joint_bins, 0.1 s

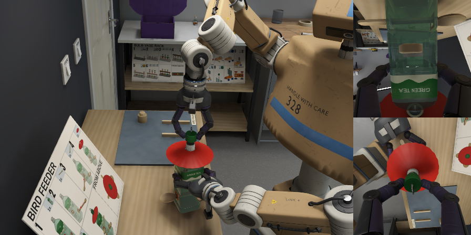R joints 134 1 -125 83 -62 47 -156, 418 -116 263, -1 0 -100, 82 -57 -1, 26, tips 0 -20 145, 0 22 146. L joints 69 12 -95 70 -15 29 -31, 417 -114 125, -9 -95 -30, 100 -9 0, 65, tips 0 43 146, 0 -38 147. Torso joints 550. Base. Camera 860 625 812, -41 -77 -50, -89 45 3

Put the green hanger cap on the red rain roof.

125 129 128 129 129 125 129 23 128 128 128 128 128 128 128 128 128 128 128 128 128 101 128 128 128 128 128 128 128 128 128 128
